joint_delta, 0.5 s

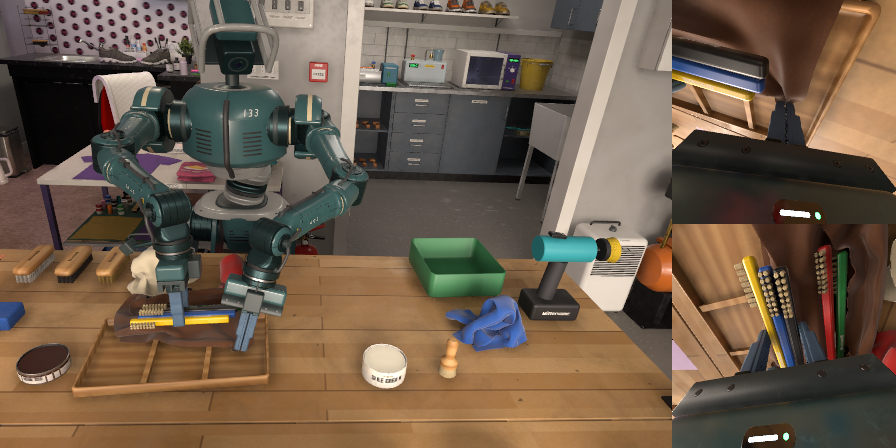R joints 89 -1 -95 41 91 -80 -54, 619 -12 60, 11 4 -99, -99 -11 -11, 40. L joints 78 19 -79 55 78 -67 36, 661 109 26, 29 -23 -93, 0 97 -24, 1. Torso joints 396. Base. Camera 1351 229 604, -90 5 -43, 3 100 6

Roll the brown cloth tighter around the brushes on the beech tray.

R485516498533490510519496 L500500500500500500500499 B500500500
